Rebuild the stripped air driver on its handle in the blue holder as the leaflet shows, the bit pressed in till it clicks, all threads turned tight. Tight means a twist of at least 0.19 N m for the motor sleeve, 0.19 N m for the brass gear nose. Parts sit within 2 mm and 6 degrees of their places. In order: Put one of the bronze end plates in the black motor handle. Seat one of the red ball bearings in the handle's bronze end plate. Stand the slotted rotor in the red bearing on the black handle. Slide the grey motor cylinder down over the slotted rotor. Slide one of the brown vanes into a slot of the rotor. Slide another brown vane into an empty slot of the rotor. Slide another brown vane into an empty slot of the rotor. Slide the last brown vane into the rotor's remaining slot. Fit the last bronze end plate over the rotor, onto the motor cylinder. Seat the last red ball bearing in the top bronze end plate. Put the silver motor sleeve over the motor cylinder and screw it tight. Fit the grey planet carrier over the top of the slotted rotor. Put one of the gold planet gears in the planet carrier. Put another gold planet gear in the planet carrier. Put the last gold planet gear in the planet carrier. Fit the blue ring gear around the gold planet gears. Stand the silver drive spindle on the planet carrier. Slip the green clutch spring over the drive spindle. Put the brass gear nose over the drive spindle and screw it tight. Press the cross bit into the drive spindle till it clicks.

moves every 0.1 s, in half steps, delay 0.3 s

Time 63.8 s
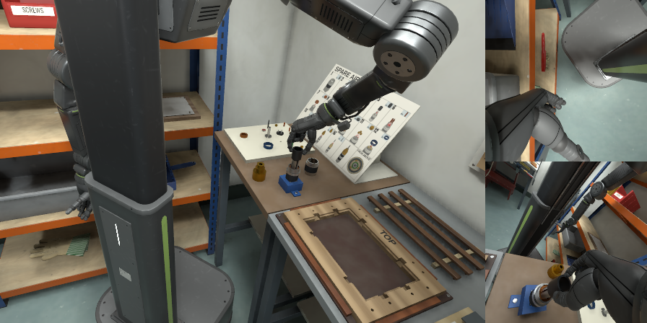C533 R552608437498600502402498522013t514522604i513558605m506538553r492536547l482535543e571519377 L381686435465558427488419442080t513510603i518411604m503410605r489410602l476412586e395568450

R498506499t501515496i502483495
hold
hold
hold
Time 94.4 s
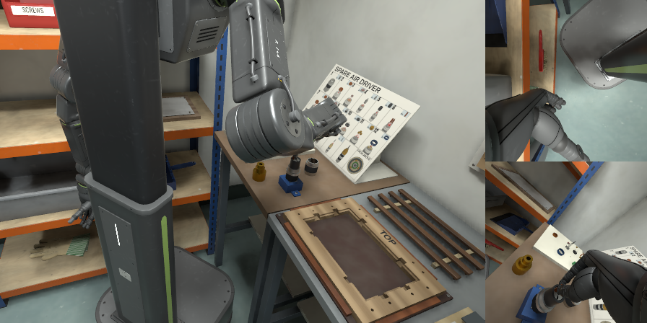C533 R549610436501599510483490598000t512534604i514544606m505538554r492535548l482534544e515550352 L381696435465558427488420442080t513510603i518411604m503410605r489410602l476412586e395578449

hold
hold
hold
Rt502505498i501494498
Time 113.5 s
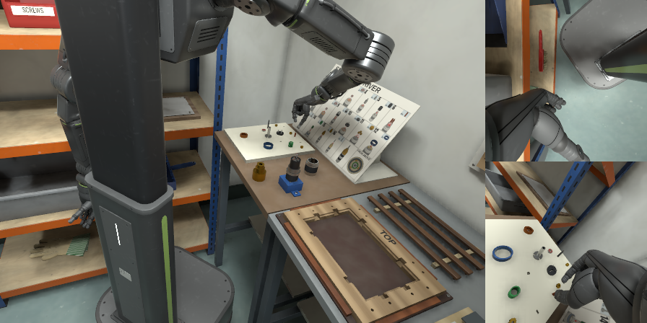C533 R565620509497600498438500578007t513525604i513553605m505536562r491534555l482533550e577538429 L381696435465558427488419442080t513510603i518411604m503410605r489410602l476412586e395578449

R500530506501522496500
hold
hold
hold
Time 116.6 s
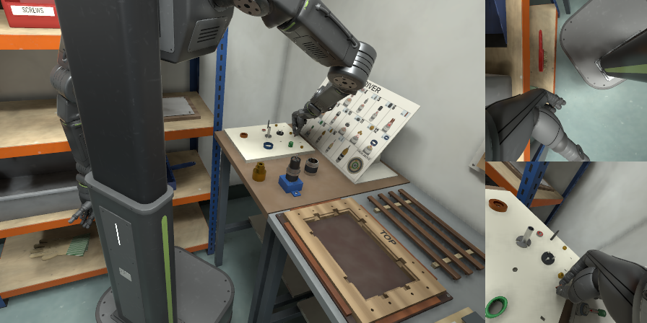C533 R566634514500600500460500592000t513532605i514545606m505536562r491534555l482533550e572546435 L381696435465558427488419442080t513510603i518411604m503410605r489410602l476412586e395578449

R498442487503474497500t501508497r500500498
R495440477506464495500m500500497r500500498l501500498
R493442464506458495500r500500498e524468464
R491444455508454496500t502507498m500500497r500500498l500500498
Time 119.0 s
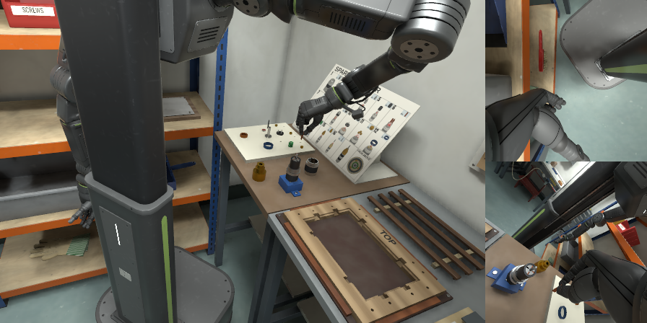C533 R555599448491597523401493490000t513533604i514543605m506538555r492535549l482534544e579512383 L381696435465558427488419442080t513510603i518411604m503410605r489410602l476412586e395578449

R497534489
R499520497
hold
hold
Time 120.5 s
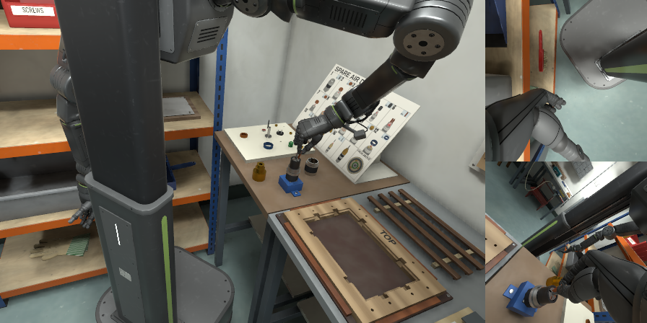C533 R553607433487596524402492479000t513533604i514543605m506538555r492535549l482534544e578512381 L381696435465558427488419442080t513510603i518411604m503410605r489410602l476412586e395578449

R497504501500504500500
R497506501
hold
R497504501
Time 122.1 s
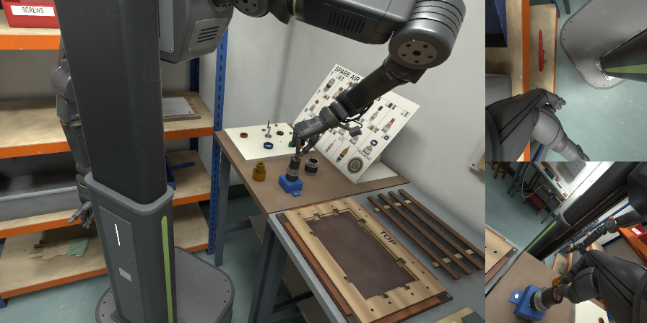C533 R552609434491599508402492484000t513534604i514543606m506538555r492536548l482534544e579516385 L381696435465558427488419442080t513510603i518411604m503410605r489410602l476412586e395578449

hold
hold
R497498501
R498494499499500502500
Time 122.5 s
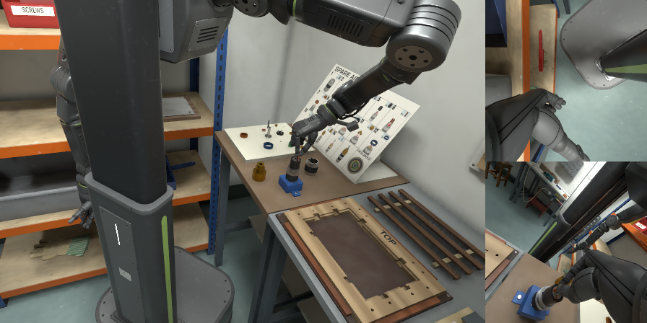C533 R552609435493600502401494484000t513534604i514544606m506538555r492536548l482534544e579518386 L381696435465558427488419442080t513510603i518411604m503410605r489410602l476412586e395578449

R498488499
R498486499
hold
hold
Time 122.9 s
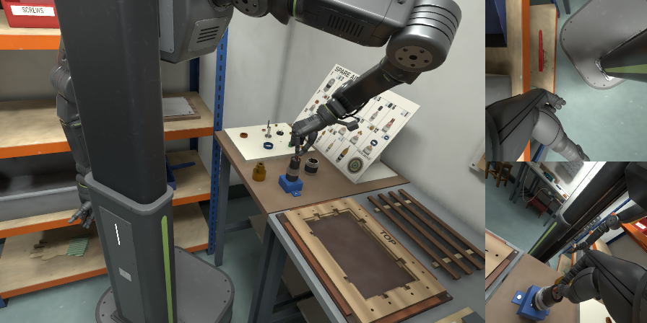C533 R552609435493600502401494484000t513534604i514544606m506538555r492536548l482534544e579518386 L381696435465558427488419442080t513510603i518411604m503410605r489410602l476412586e395578449

hold
Rt500506498i501492497
hold
hold
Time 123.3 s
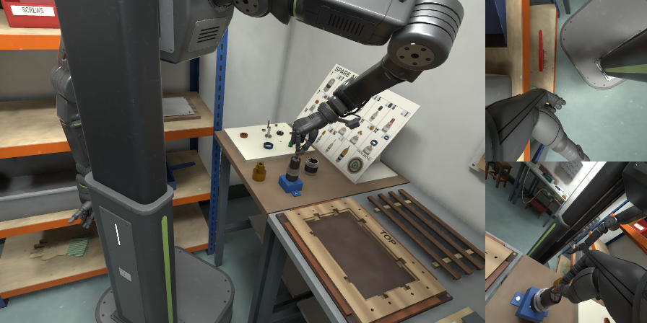C533 R552607435493600502401493484000t514534604i514543606m506538555r492536548l482534544e579517386 L381696435465558427488419442080t513510603i518411604m503410605r489410602l476412586e395578449

R500498500508496502500
R501498496515492507500
R502500494518488508500
R502500492520488510500
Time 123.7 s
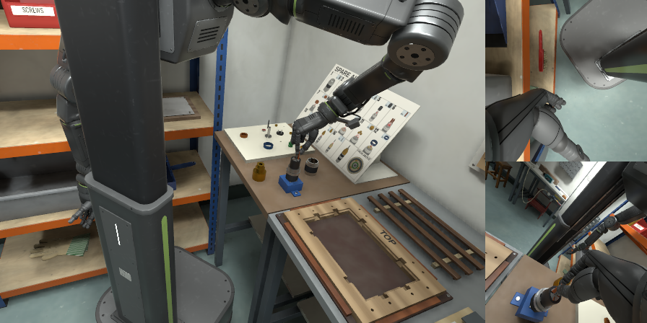C533 R552607435493600502401493484000t513533604i514544606m506538555r492536548l482534544e579517386 L381696435465558427488419442080t513510603i518411604m503410605r489410602l476412586e395578449

R502500494520488510500
R502500494520488509500
hold
hold
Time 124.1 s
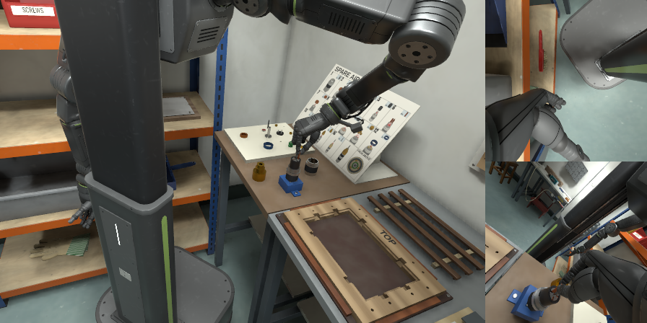C533 R552607434488599511403491478000t513533604i514544606m506538555r492536548l482534544e579516385 L381696435465558427488419442080t513510603i518411604m503410605r489410602l476412586e395578449

hold
hold
R498500499499500502500
R498500499499500504500
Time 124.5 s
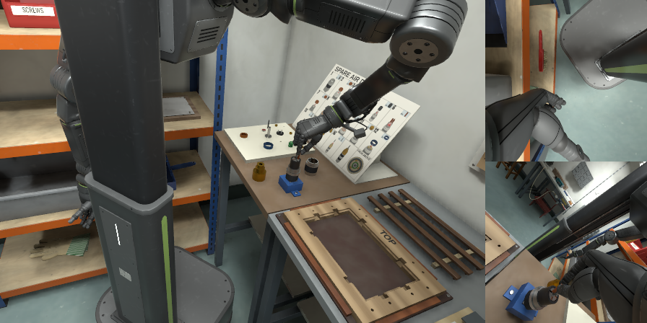C533 R552607434483597519405489472000t513533604i514544606m506538555r492536548l482534544e579515384 L381696435465558427488419442080t513510603i518411604m503410605r489410602l476412586e395578449

R498502499
R497504501
hold
R498504499
hold
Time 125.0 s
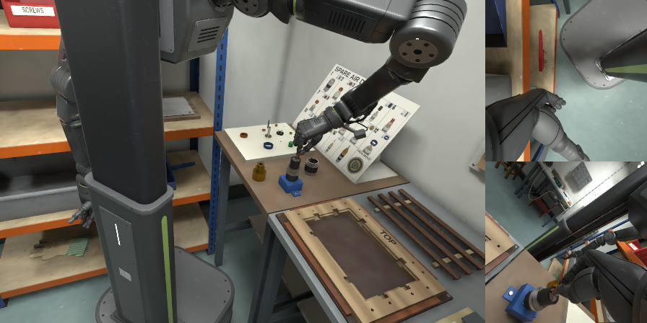C533 R552608433482597519405488472000t513533604i514544606m506538555r492536548l482534544e579515384 L381696435465558427488419442080t513510603i518411604m503410605r489410602l476412586e395578449

R499502497
R501502498
R501502498498500499500
R499502504487500496500
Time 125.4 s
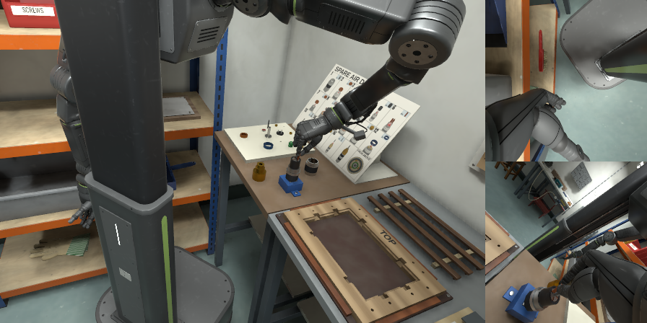C533 R552608433482597518405487472000t513533604i514544606m506538555r492536548l482534544e579516384 L381696435465558427488419442080t513510603i518411604m503410605r489410602l476412586e395578449

R495502509475500492500e507516523
R493504515468500490500e510522535
R495504517468500490500
R496504513477500493500
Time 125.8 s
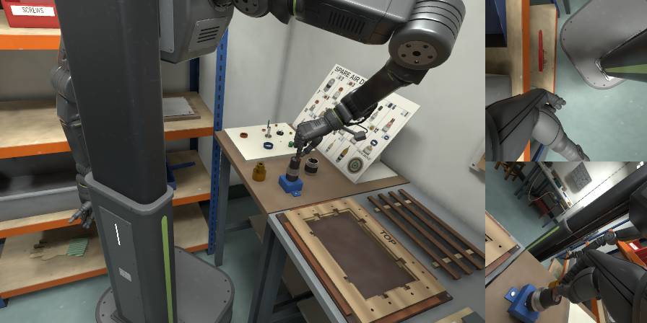C533 R553609433482597517405487472000t513534604i514544606m506538555r492536548l482534544e579516385 L381696435465558427488419442080t513510603i518411604m503410605r489410602l476412586e395578449

R498504508
hold
hold
hold
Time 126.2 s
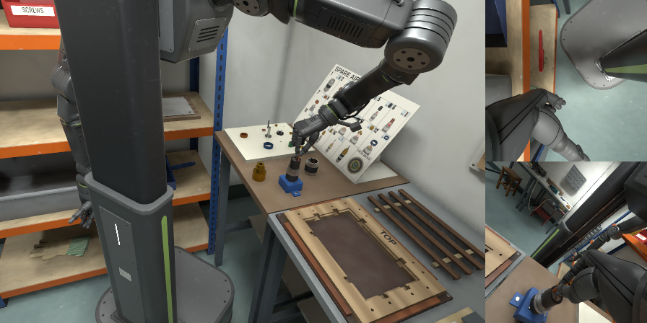C533 R552609435487599500404488475000t513534604i514544606m506538555r492536548l482534544e580520390 L381696435465558427488419442080t513510603i518411604m503410605r489410602l476412586e395578450

R500498500
R500494500
R500488500t500505499i501491497
R498486499
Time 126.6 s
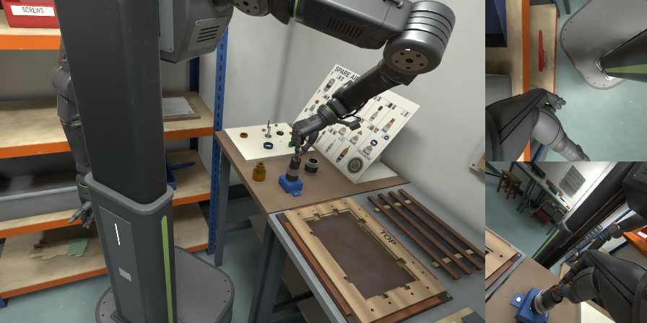C533 R552609435488599498404488475000t513534604i514544606m506538555r492536548l482534544e580520390 L381696435465558427488419442080t513510603i518411604m503410605r489410602l476412586e395578450

hold
Rt501507498
hold
hold
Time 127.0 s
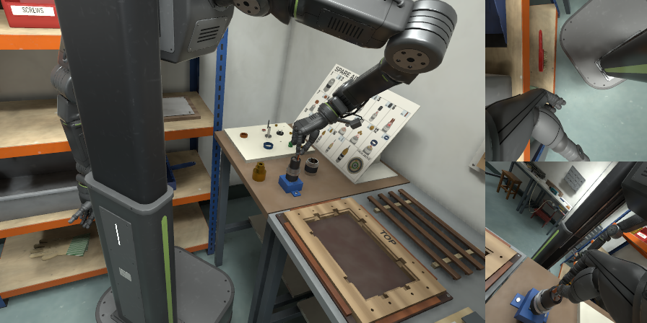C533 R552608435488599498404488475000t513533604i514543605m506538555r492536548l482534544e580519390 L381696435465558427488419442080t513510603i518411604m503410605r489410602l476412586e395578450

R499500497508502501500
R499500496516506501500
R498500493523508501500
R499500491525510502500
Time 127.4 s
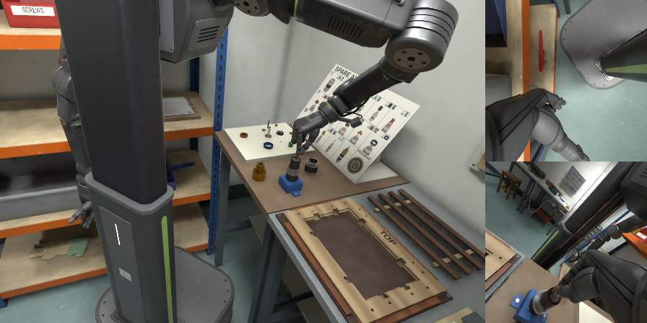C533 R552607435488599498404488475000t513532605i514542605m506538555r492536548l482534544e580519389 L381696435465558427488419442080t513510603i518411604m503410605r489410602l476412586e395578450

R499500491525510502500
R501500492525510502500
R499500496519506500500
hold
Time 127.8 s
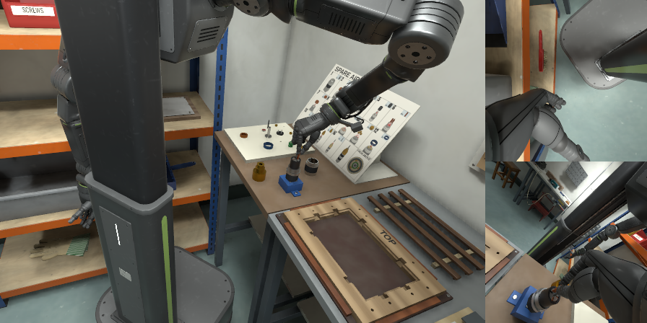C533 R552607434487599507403489477000t513532605i514542605m506538555r492536548l482534544e579516386 L381696435465558427488419442080t513510603i518411604m503410605r489410602l476412586e395578450

hold
hold
hold
R500498500500502500500
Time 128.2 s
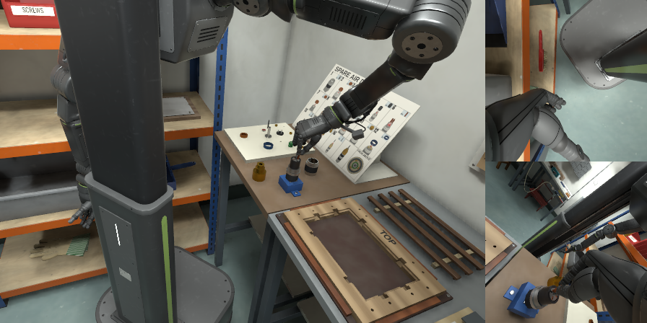C533 R552608433488597521402492480000t513532605i514542605m506538555r492536548l482534544e578513382 L381696435465558427488419442080t513510603i518411604m503410605r489410602l476412586e395578450

hold
R498502499
R498504499
R497506501
hold
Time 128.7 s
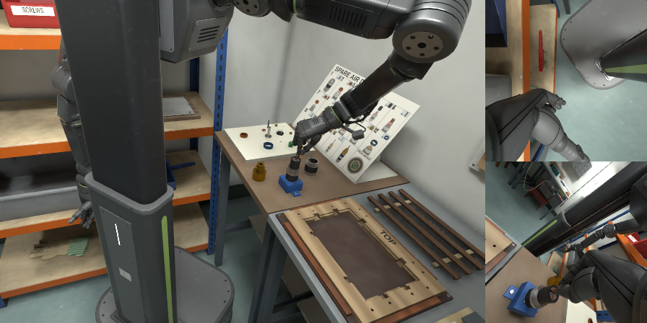C533 R552607433488597522402492481000t513532605i514542605m506538555r492536548l482534544e578512382 L381696435465558427488419442080t513510603i518411604m503410605r489410602l476412586e395578450

R498502499
R499502497
R499502497
R499502497498500499500
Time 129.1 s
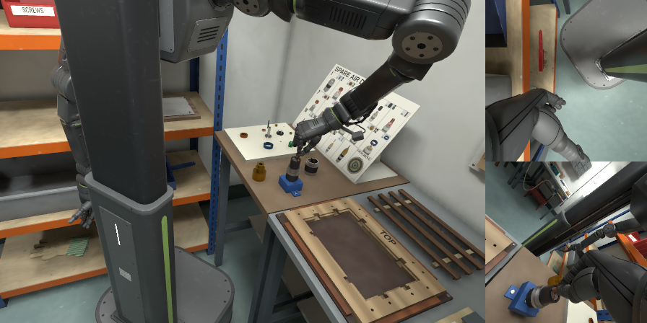C533 R552608433488597522402492481000t513532605i514542605m506538555r492536548l482534544e578513382 L381696435465558427488419442080t513510603i518411604m503410605r489410602l476412586e395578450

R497502503487500496500
R495502509475500494500
R495502515468500490500
R495504517468500490500t501508497i501494498
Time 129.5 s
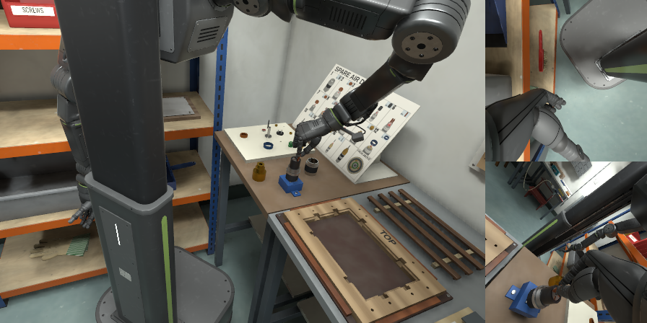C533 R552609433488597522402492481000t513532605i514542605m506538555r492536548l482534544e578513382 L381696435465558427488419442080t513510603i518411604m503410605r489410602l476412586e395578450

R496502513477500493500
hold
R499500502
hold
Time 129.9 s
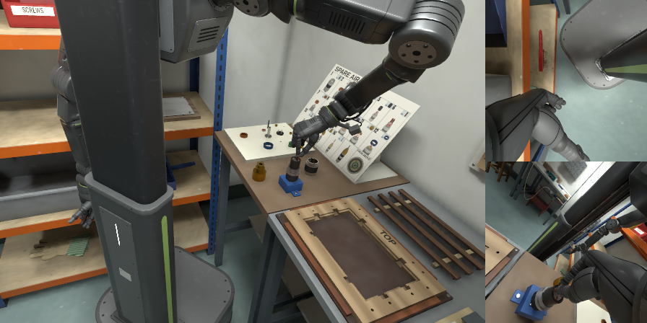C533 R552609434492600506402493482000t513532604i514543605m506538555r492536548l482534544e579517386 L381696435465558427488419442080t513510603i518411604m503410605r489410602l476412586e395578450

hold
hold
R497502501
R497504501
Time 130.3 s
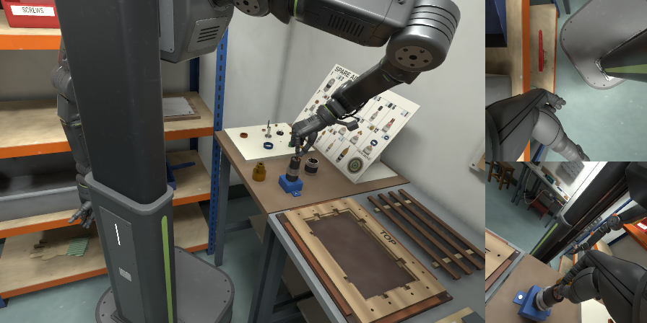C533 R552610435494600501402494483000t513533604i514543605m506538555r492536548l482534544e580518388 L381696435465558427488419442080t513510603i518411604m503410605r489410602l476412586e395578450

R498506499
R498506499
hold
hold
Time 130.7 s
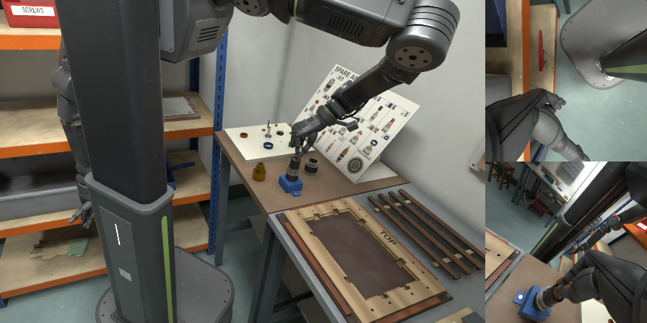C533 R552610435493600501402494483000t513533604i514543605m506538555r492536548l482534544e580518388 L381696435465558427488419442080t513510603i518411604m503410605r489410602l476412586e395578450

hold
Rt501506498i501495498
Rt500502499i500498499
Rt500499500i500501500
Rt500499500i500502501
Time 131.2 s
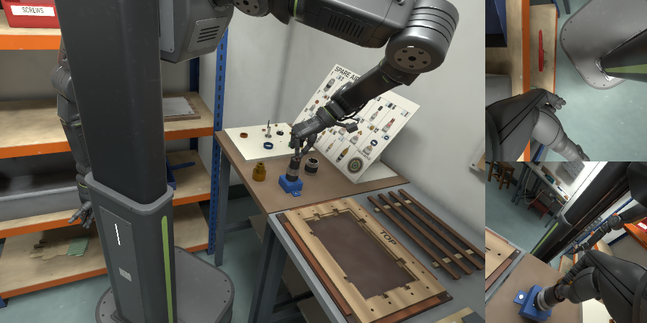C533 R552611435493600501402494483000t513533604i514543605m506538555r492536548l482534544e580519388 L381696435465558427488419442080t513510603i518411604m503410605r489410602l476412586e395578450

Rt500499500i499503501
Rt500499500i499504501
Rt500495500i499508500m500500501r500499501l500500501
Ri499508500m500499504r500499504
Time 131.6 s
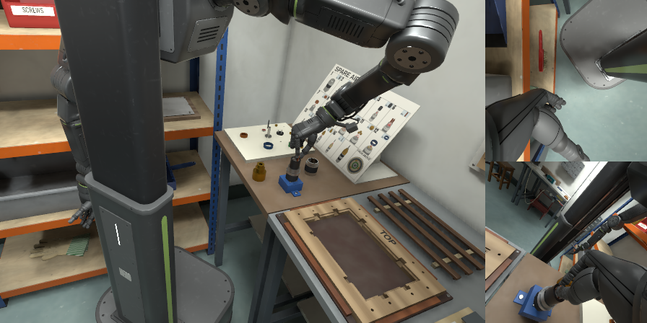C533 R552611435493600501402494483000t513530604i514542605m506538555r492536548l482534544e580519388 L381696435465558427488419442080t513510603i518411604m503410605r489410602l476412586e395578450

Rt500498500m500499506r500500503l500499505
Rr500500503
Rm500499503l500500503
Rm500500502r500500502l500500501
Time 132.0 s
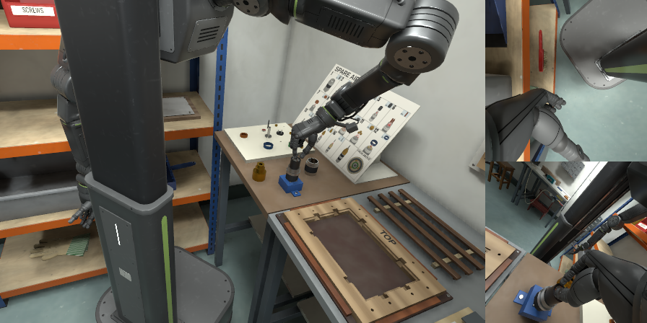C533 R552611435494600501402494483004t513527604i513549606m506537556r492535550l482534544e580519388 L381696435465558427488419442080t513510603i518411604m503410605r489410602l476412586e395578450

Rl500500501
R497494501l501499501
R497490501r500499501
R498484499
R498480499
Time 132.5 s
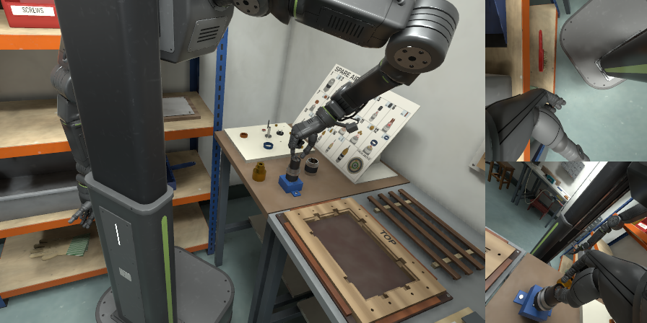C533 R552611435494600501402494483005t513527604i513552606m506536562r492535553l482534549e580519388 L381696435465558427488419442080t513510603i518411604m503410605r489410602l476412586e395578450

R498474499r500499501
R499474502
R499480502
hold
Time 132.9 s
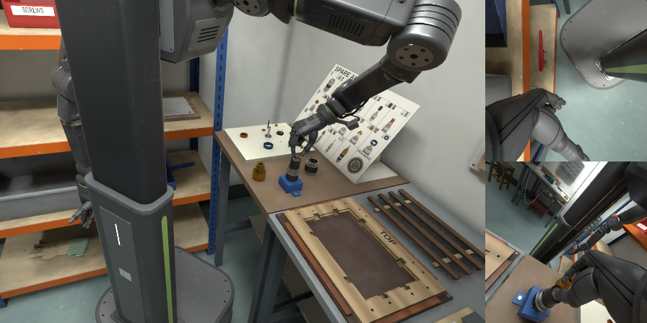C533 R552608435494600501402494483005t513527604i513553606m506536562r492534554l482533550e580517387 L381696435465558427488419442080t513510603i518411604m503410605r489410602l476412586e395578450

hold
hold
hold
R491488514500502500500t500495500i500504499
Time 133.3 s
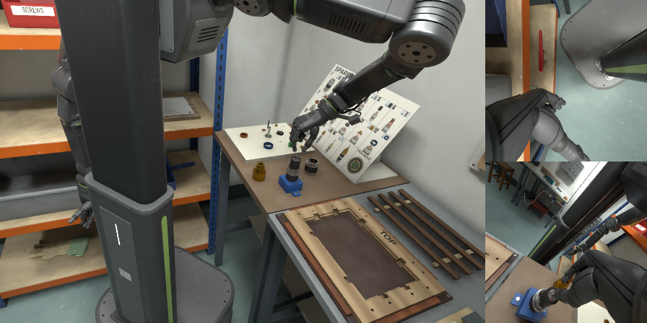C533 R552605435494600501402494483005t513527604i513553606m506536562r492534555l482533550e579516386 L381696435465558427488419442080t513510603i518411604m503410605r489410602l476412586e395578450

R482478530t500490500i500510499
R470478554501504498500t500486500i500514500
R459484575499506497500
R449496595499508497500i500505500
R443504608500510500500t500498500
R440512615501512498500
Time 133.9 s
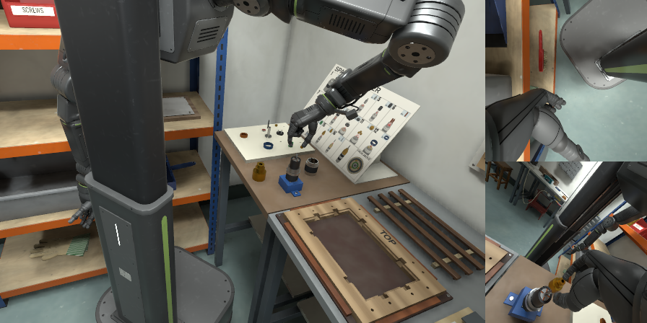C533 R550603439494600501401494484018t513518605i513561605m506537562r492534555l482533550e580516387 L381696435465558427488419442080t513510603i518411604m503410605r489410602l476412586e395578450

R437518619501512498500e501562597
R437522619501514498500e495558603
R437528619501514498500e488556605
R438534617501516498500e479554605
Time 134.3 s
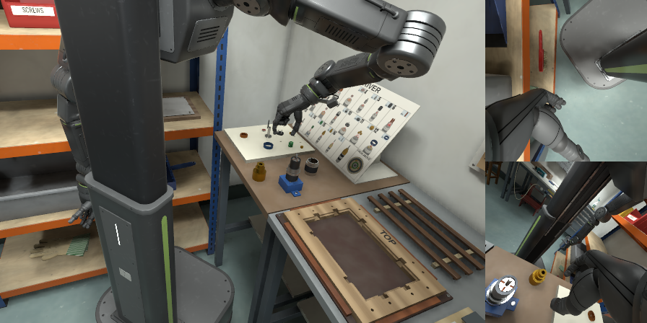C533 R542603453495600500401495488027t513512605i513566605m506537562r492534555l482533550e581525399 L381696435465558427488419442080t513510603i518411604m503410605r489410602l476412586e395578450

R438538617501518496500
R439544613501520496500
R440552609501522496500
R445560600501522496500
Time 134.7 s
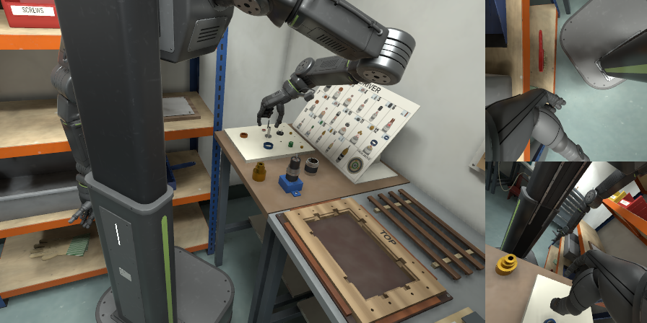C533 R531608476496600500400496497027t513512605i513566605m506537562r492534555l482533550e580535417 L381696435465558427488419442080t513510603i518411604m503410605r489410602l476412586e395578450

R450566591501520496500
R461568571501518496500
R470566554501516496500
R482560532501514496500
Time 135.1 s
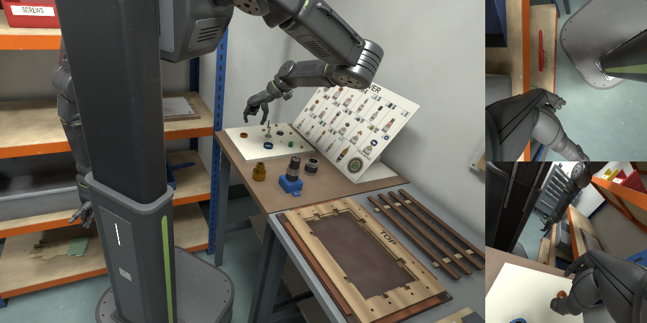C533 R521616495498600499400498509027t513512605i513566605m506537562r492534555l482533550e573545434 L381696435465558427488419442080t513510603i518411604m503410605r489410602l476412586e395578450

R489550515501512496500
R496532505
hold
hold
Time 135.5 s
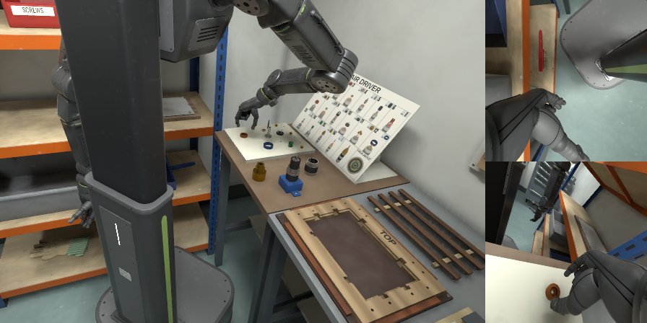C533 R515628505499600499402499518027t513512605i513566605m506537562r492534555l482533550e564552443 L381696435465558427488419442080t513510603i518411604m503410605r489410602l476412586e395578450

hold
hold
hold
hold
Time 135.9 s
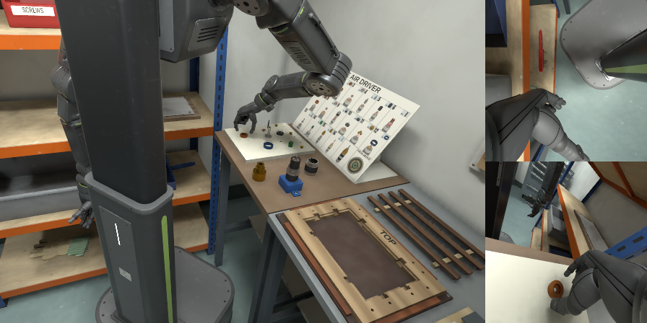C533 R515632506500600499402500522027t513512605i513566605m506537562r492534555l482533550e562554443 L381696435465558427488419442080t513510603i518411604m503410605r489410602l476412586e395578450

hold
R499498496
Re504494501
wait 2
R500500500
hold
R500504500
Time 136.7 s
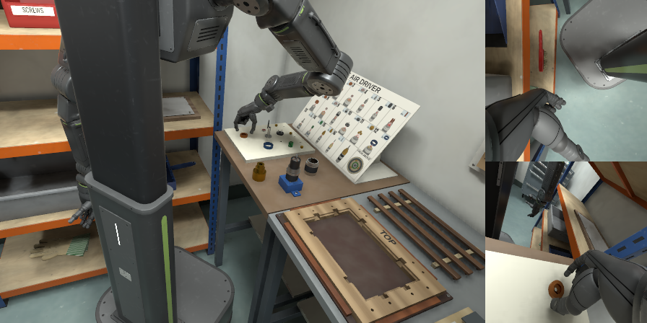C533 R515632506500600500402500522027t513512605i513566605m506537562r492534555l482533550e562553443 L381696435465558427488419442080t513510603i518411604m503410605r489410602l476412586e395578450

R498514499
R498520499
R498522499
R500516500
hold
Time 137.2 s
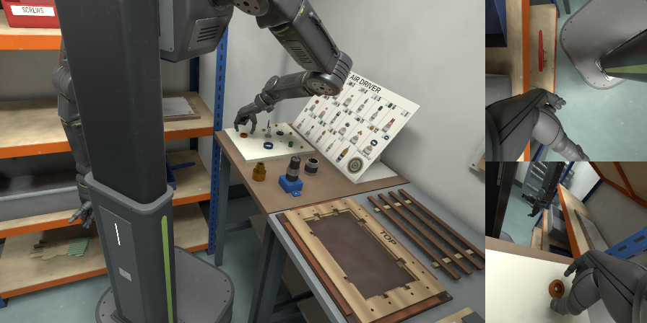C533 R515632506500600500402500522027t513512605i513566605m506537562r492534555l482533550e562553444 L381696435465558427488419442080t513510603i518411604m503410605r489410602l476412586e395578450

hold
hold
Rt500503500i500497500
Rt500506500i500495500
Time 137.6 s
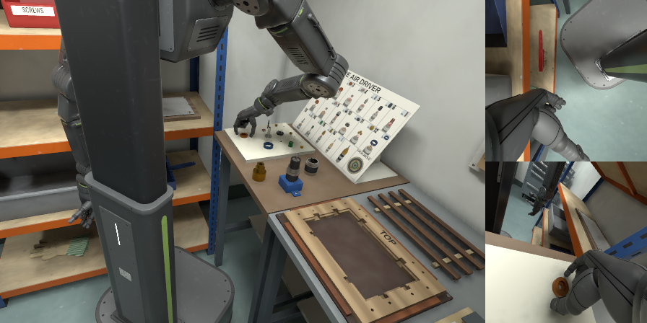C533 R515636506500600499402500522027t513512605i513566605m506537562r492534555l482533550e560555444 L381696435465558427488419442080t513510603i518411604m503410605r489410602l476412586e395578450

hold
Rt500505500i500495500
Rt500504500i500495500
Rt500504500i500495500
Rt500504500i500495500
